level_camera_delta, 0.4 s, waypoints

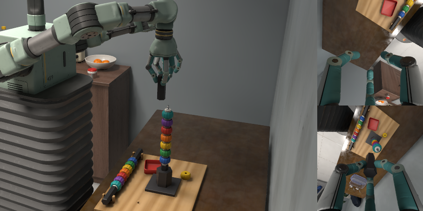R 32 461 1368, 0 100 0, 96 0 -28, 21, tips 0 -18 146, 17 10 146, -16 9 147. L 61 518 1685, 11 99 11, -72 15 -68, 57, tips 0 37 147, 32 -18 147, -32 -18 147. Base. Camera 925, 2 38 93, 100 -5 0

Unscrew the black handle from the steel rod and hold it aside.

R491500494500500500485t500509496i489494494m511493495 L500500501500500500501i500500500m500500500 B500500500
